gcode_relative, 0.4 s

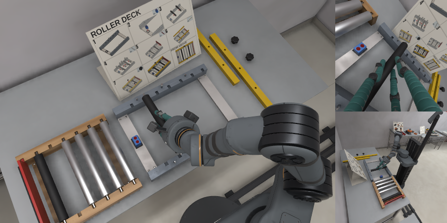R 527 83 952, 66 2 -75, 75 2 66, 36. Base. Camera 252 253 1783, 32 -23 -92, -49 -87 5

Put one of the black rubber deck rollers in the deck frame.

G91 G1 X-0.2 Y-0.8 Z-6.9 A0.0 B0.0 C0.0 S30.5
